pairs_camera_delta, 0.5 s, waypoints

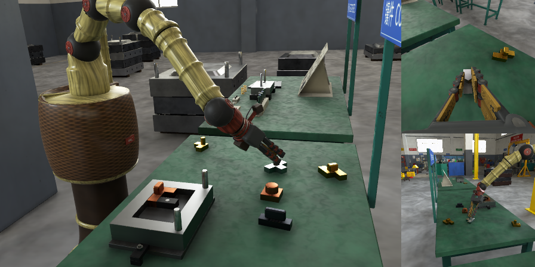R 237 69 1137, 67 46 58, 53 24 -81, 18. Camera 501, -5 -94 -33

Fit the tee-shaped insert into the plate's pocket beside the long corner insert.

position x=-6 y=-46 z=-17 rotation rx=+0.0 ry=+0.0 rz=+0.1 grip=-16
